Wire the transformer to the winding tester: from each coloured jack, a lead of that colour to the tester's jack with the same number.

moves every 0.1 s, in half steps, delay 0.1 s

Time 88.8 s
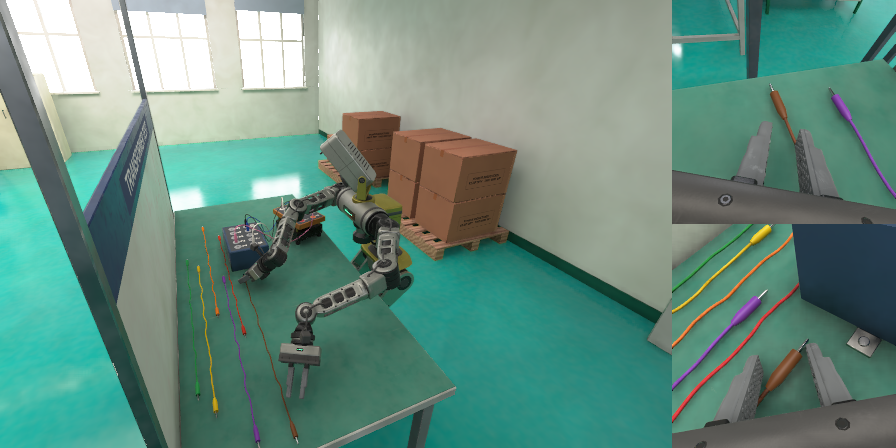C527 R406712537427564524531500595043e457659593 L476703394492557418400500510024e543659472

R500504500500500498460
R500504500500500498460
R500504500500500500460
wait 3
R500504500500500498470
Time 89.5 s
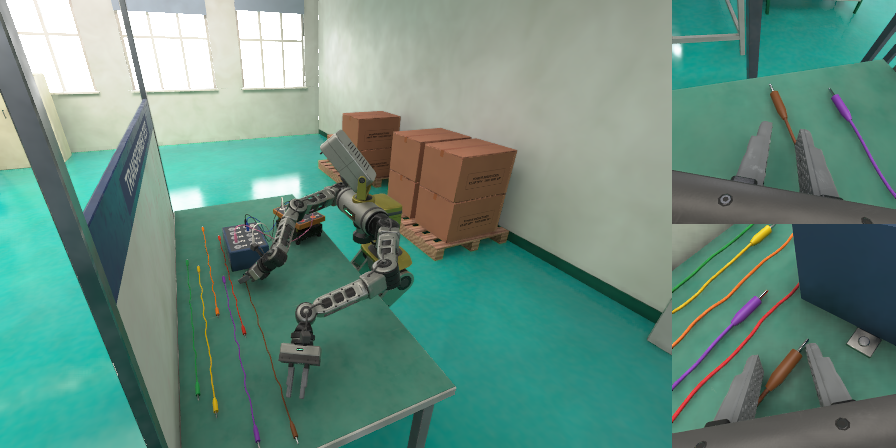C527 R406712537427564524531500595030e457659592 L476703394492557418400500510024e543659472

hold
hold
hold
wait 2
L494478508500492500500
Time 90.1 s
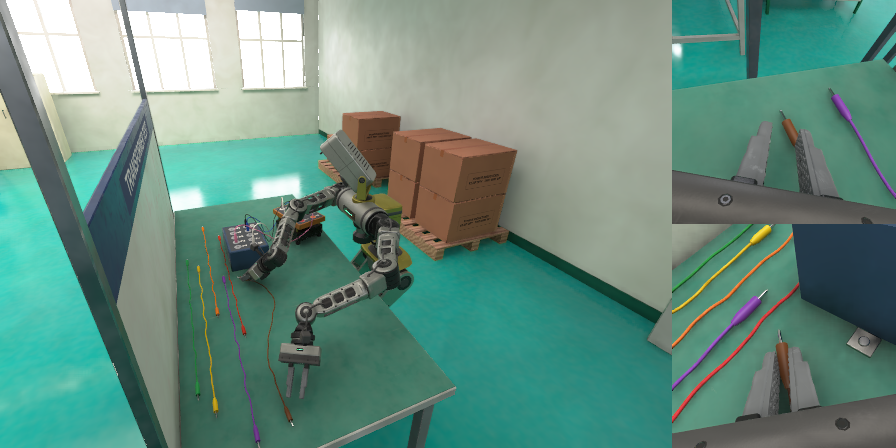C527 R406712537427564524531500595011e457659592 L476703394492557418400500510024e543659472

L487460516502482500500
L476474529500476500500
L473504533500472500500
L478526528500476500500
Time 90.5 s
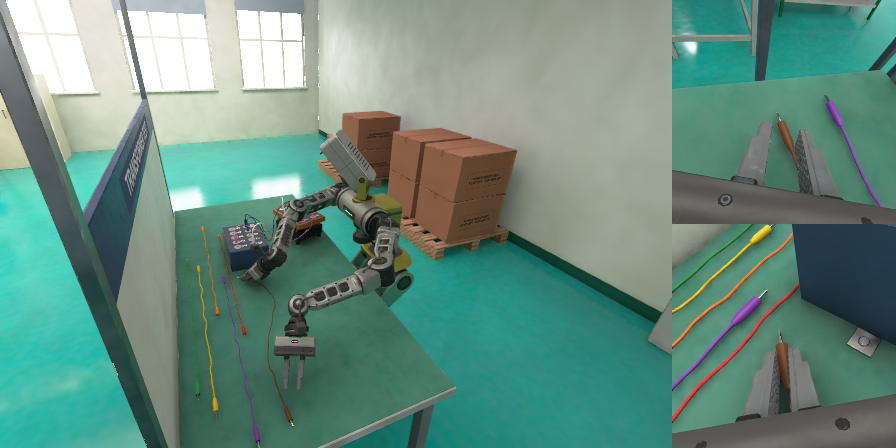C527 R406712537427564524531500595011e457659592 L474698397501558418400500499024e537657473

L485532516500484500500
L495522505498492499500
L499508502
L500502500500500500500
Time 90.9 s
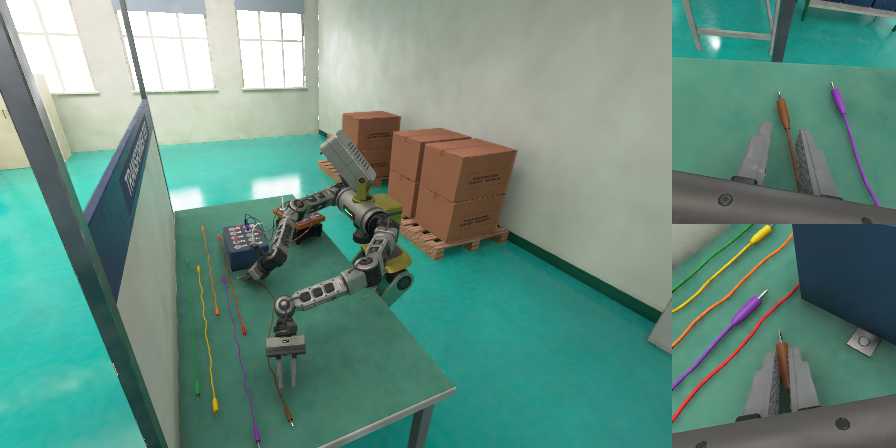C527 R406712537427564524531500595011e457659593 L470703401512557419401500486024e528660476

L500500500
L501500496500500500504
L503504479500502500500
L504512460
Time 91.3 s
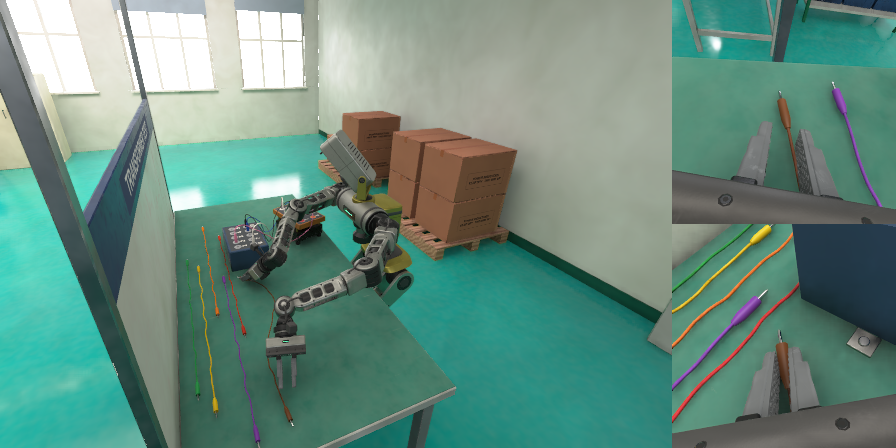C527 R406712537427564524531500595011e457659593 L470703401512557419401500486028e528660476

L506518443500504500500
L505524439500506500500
L504528458
L501530481
